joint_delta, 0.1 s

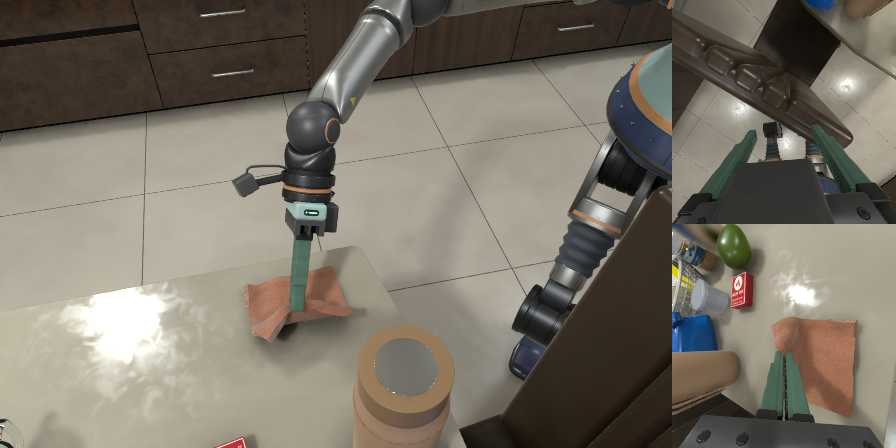R joints 69 62 -78 67 -81 44 42, 605 -429 819, 57 23 -79, -53 -63 -56, 2. L joints 118 14 -95 87 -63 94 -108, 410 21 1045, 0 0 -100, 0 -100 0, 80. Torso joints 281. Camera 926 -142 1446, -55 -38 -74, -55 84 -2

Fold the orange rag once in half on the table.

R471521523508551474457498 L501500500500500500501500
